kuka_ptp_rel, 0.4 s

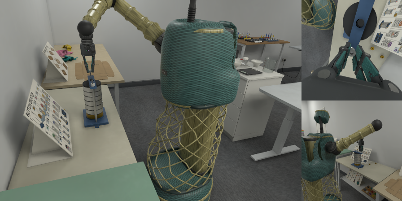R joints 141 50 43 125 114 70 -24, 585 -232 299, -1 0 -100, 99 -14 -1, 17. Torso joints 632. Base. Camera 812 995 698, -42 -79 -45, -89 45 4

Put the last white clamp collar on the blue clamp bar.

PTP_REL {A1 -1.49, A2 -0.21, A3 -0.89, A4 0.54, A5 -1.86, A6 -1.80, A7 0.81}
GRIP(0.2)
